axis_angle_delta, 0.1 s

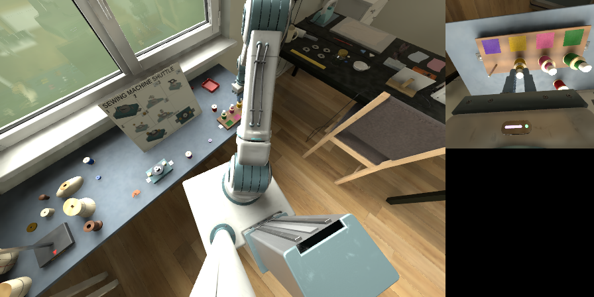R 518 -241 90, 1 0 -100, -29 96 0, 15. Base. Camera -21 124 764, 39 -18 -91, -42 -91 0

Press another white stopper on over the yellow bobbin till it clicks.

position: -0.1 0.1 -0.8; rotation: -0.88 0.47 0.00 0.3; gripper: 0.7
base: 0.0 0.0 0.0
